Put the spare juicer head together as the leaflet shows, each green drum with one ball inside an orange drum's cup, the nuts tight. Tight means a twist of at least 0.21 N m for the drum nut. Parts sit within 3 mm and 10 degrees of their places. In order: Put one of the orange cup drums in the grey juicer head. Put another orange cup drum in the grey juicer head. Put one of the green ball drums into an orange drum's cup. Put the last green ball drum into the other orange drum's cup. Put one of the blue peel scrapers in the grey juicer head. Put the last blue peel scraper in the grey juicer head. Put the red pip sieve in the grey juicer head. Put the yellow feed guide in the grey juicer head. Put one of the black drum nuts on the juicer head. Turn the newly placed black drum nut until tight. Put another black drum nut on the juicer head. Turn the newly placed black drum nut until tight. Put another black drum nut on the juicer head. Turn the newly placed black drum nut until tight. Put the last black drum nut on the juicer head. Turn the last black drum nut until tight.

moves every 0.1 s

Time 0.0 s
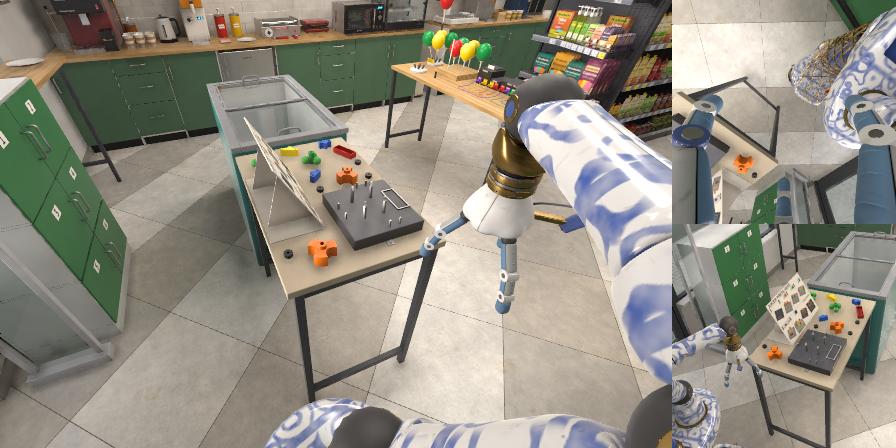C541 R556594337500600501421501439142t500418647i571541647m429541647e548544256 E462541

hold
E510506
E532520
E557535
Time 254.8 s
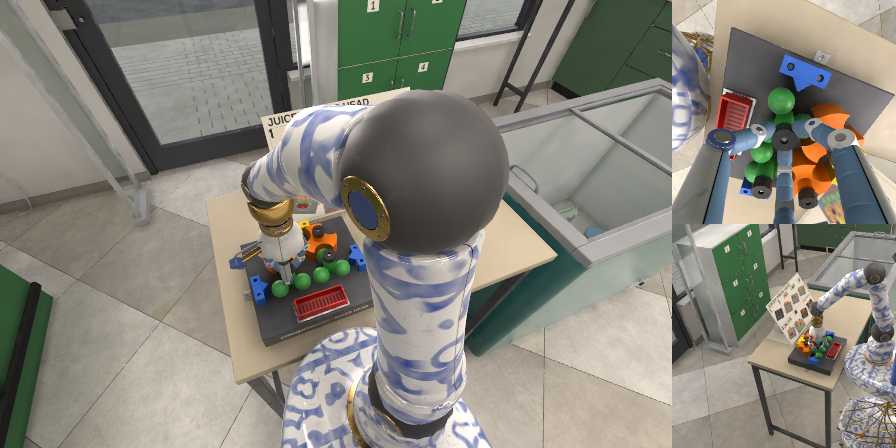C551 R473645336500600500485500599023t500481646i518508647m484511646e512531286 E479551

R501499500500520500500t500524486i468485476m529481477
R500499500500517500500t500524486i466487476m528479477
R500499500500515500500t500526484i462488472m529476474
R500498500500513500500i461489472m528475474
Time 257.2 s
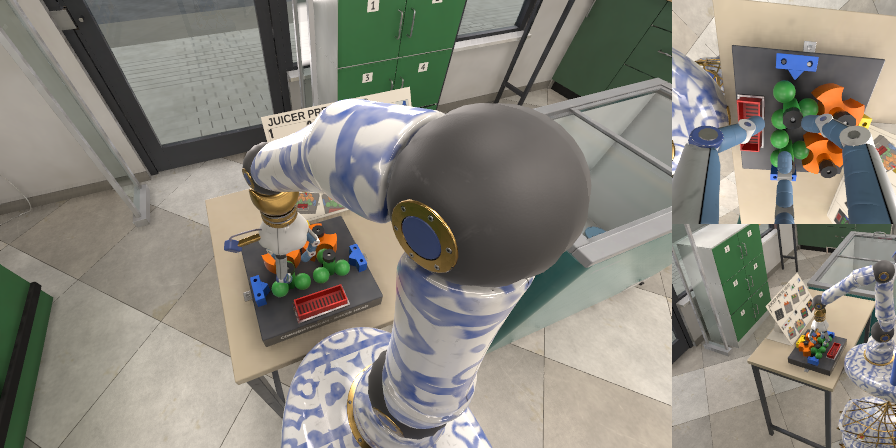C551 R476635334500600500508500600049t500466647i528515647m473517647e521529279 E479551

R524480483499455500500t500482500i516510500m483509500
R526480481499450500500t500482500i516510500m483509500e534501477
R528481480499448499500i512508500m488507500
R528482480500448499500
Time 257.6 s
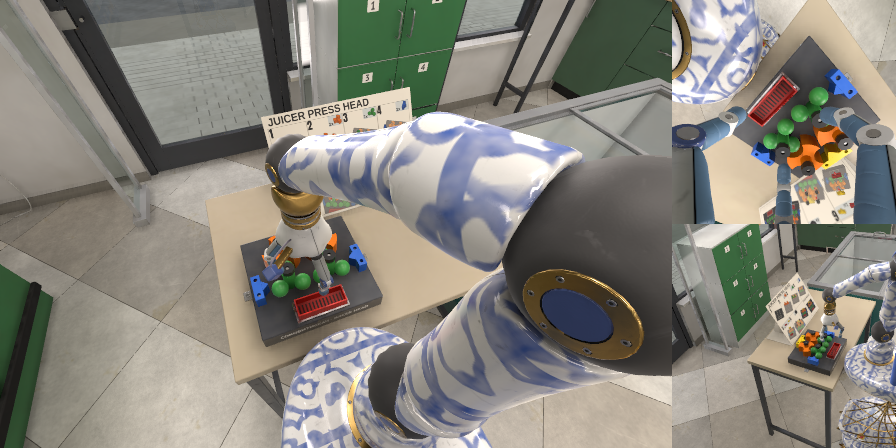C551 R487626326499600500437499578097t500442646i548528647m452528647e535530268 E479551

R525482482500452500500
R522483484499457500500
R518485488499467499500
R512487491499477499500
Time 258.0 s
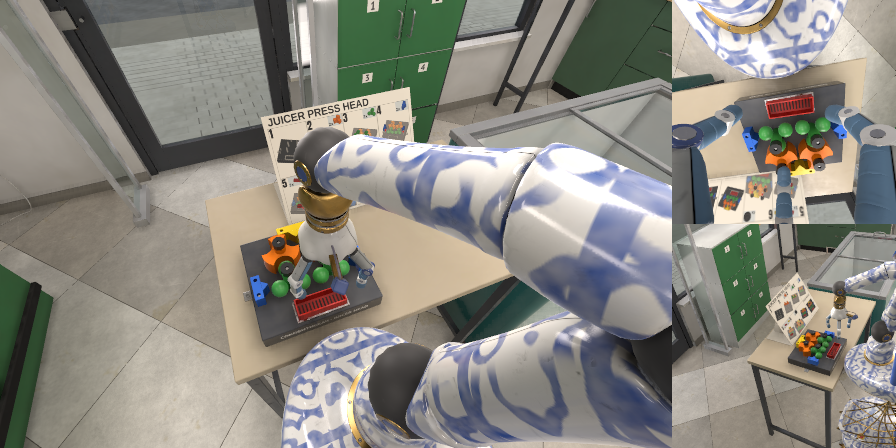C551 R496620320499600500405499532103t500440646i551530647m449529647e549534261 E479551

R507490495499487499500
R503492498500493499500
hold
hold
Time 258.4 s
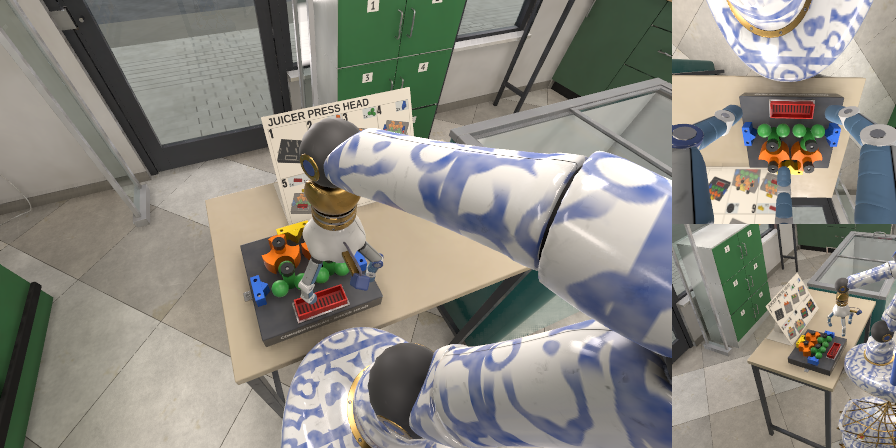C551 R499616318500600500401500514103t500440646i551530647m449529647e552535260 E479551

hold
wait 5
R499500500
hold
hold
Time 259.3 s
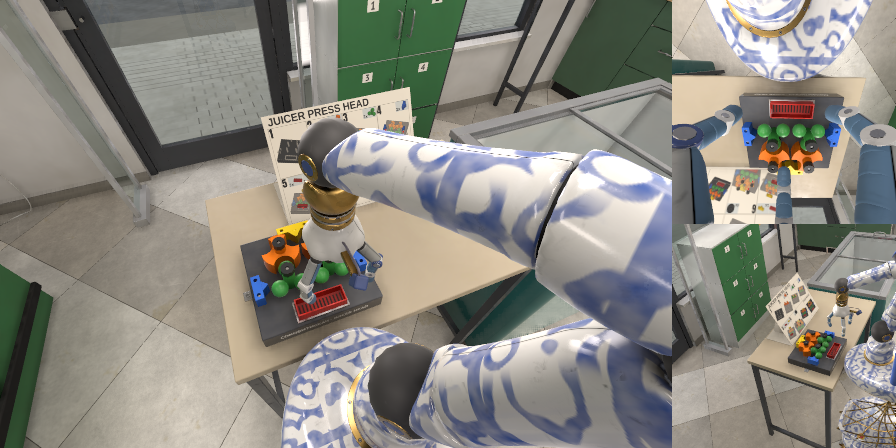C551 R498616318500600500401500515103t500440646i551530647m449529647e552535260 E479551

hold
R500504501t500505501i498499500m502499500
R498508502t500511501i494496500m506496500
R494511504500499500500t500514500i490494500m510494500
R489514507500497500500t500509500i490494500m510494500
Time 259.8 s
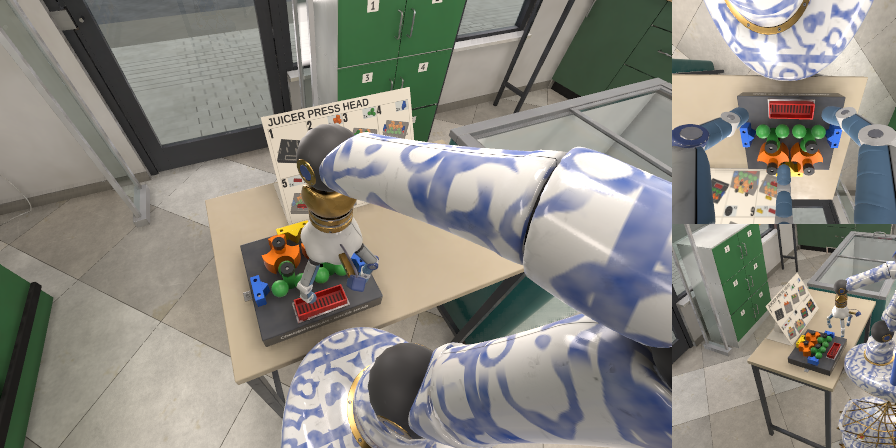C551 R497619319500600500401500514089t500450647i547527647m454527647e550534261 E479551

R481516513500495500500i490494500m510494500
R474517519500494500500t500503500i490494500m510494500
R468517523500493501500t500509500i490494500m511494500
R465518525500492501500t500512500i489494500m511494500
